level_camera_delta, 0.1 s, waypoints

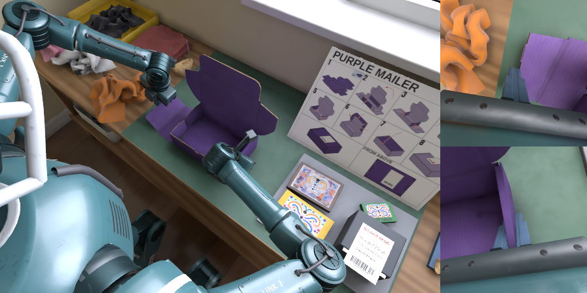R 46 732 399, 34 82 45, 80 0 -60, 9. L -242 698 610, -27 94 22, 75 34 -57, 0. Base. Camera 1480, -3 85 52, 100 4 0

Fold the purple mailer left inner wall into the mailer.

R501515498503500497491 L488503508492500491500 B500501500
